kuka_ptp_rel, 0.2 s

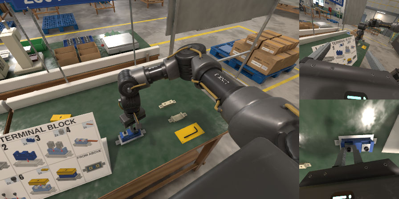R joints 84 21 -105 95 -73 -7 156, 505 -161 894, 0 0 -100, -14 99 0, 22. L joints -17 61 40 112 -59 46 -121, 408 409 1172, 43 -90 -10, -90 -44 4, 110. Torso joints 812. Head -29 46. Camera 121 -38 1509, 61 -33 -72, -48 -88 0

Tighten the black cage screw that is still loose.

R: PTP_REL {A1 0.07, A2 0.06, A3 -0.13, A4 -0.01, A5 0.12, A6 0.05, A7 -1.08}
R: GRIP(26.8)
L: PTP_REL {A1 0.03, A2 0.00, A3 -0.01, A4 0.05, A5 0.02, A6 -0.04, A7 0.05}
